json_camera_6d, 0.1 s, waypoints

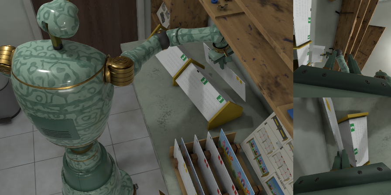R 354 -147 1550, 24 57 79, -86 50 -10, 3. L -235 -196 1799, 74 -57 -37, -64 -40 -65, 36. Base. Camera 1357, -2 -67 -74
{"right": {"position": [0.354, -0.147, 1.550], "rotation": [0.450, 0.653, -0.609, -0.859, 0.503, -0.095], "gripper": 0.003}, "left": {"position": [-0.235, -0.196, 1.799], "rotation": [-0.220, -0.718, 0.661, -0.640, -0.405, -0.653], "gripper": 0.036}, "base": [0.000, 0.000, 0.000]}

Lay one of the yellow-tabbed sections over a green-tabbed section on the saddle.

{"right": {"position": [0.330, -0.173, 1.579], "rotation": [0.451, 0.657, -0.605, -0.861, 0.499, -0.099], "gripper": 0.006}, "left": {"position": [-0.235, -0.197, 1.800], "rotation": [-0.217, -0.721, 0.658, -0.640, -0.404, -0.654], "gripper": 0.036}, "base": [0.000, 0.000, 0.001]}
